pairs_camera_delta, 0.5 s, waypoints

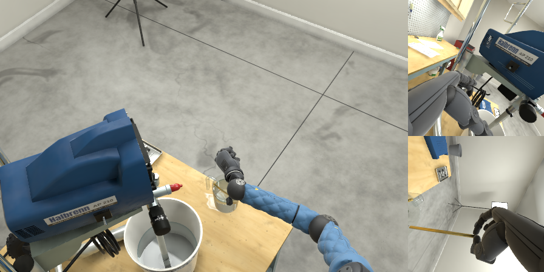R 109 74 1616, 45 -29 85, -78 -59 22, 0, tips 18 41 108, 25 58 110, 6 45 63, -14 43 57. L -173 394 1055, 17 -48 86, 99 7 -16, 96, tips 17 13 122, 29 -106 123, 6 -107 125, -18 -107 121. Camera 1649, -3 -61 -79

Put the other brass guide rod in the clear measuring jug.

R: position x=-5 y=+76 z=+80 grip=+1 thumb thumb_x=+1 thumb_y=+6 thumb_z=-4 index index_x=-1 index_y=-5 index_z=-3 middle middle_x=+0 middle_y=+0 middle_z=+0 ring ring_x=+0 ring_y=-1 ring_z=+1 | L: position x=+0 y=+0 z=+0 rotation rx=+0.1 ry=+0.0 rz=+0.0
